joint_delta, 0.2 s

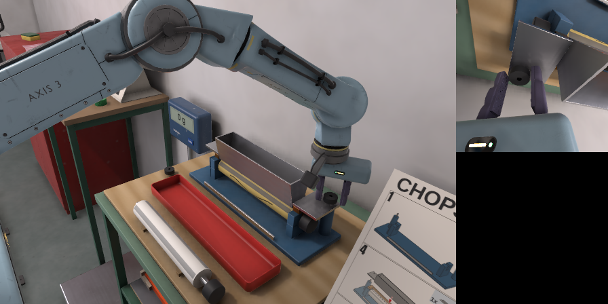R joints 7 62 -14 60 -4 69 -72, 713 -156 118, 0 0 -100, -52 85 0, 35. Torso joints 579. Base. Camera 213 -495 533, 53 69 -49, 79 -61 1

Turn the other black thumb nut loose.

R465522418475573531735500
